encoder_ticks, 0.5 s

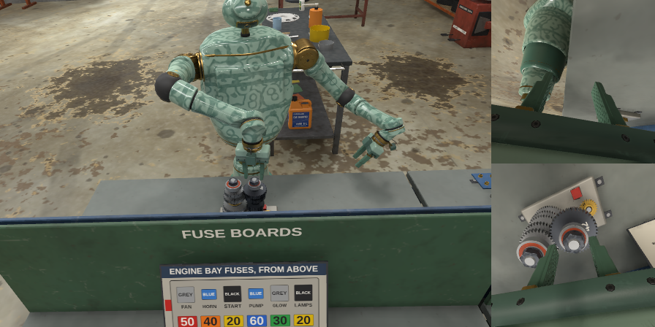R joints 106 17 -117 91 126 -80 113, 463 -67 242, 0 0 -100, 36 93 0, 45. L joints -6 42 17 87 127 -138 -63, 275 431 82, -15 -56 -81, 96 -27 1, 57. Torso joints 455. Base. Camera 1413 -235 1018, -79 12 -60, 18 98 -5
3257,2237,718,3085,3481,1141,3330,45,1984,2524,2242,3042,3488,483,1333,57,455,0,0,2048

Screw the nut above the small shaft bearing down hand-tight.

3329,2411,668,3221,3469,1148,3363,45,1985,2522,2242,3039,3485,482,1331,57,456,0,0,2048
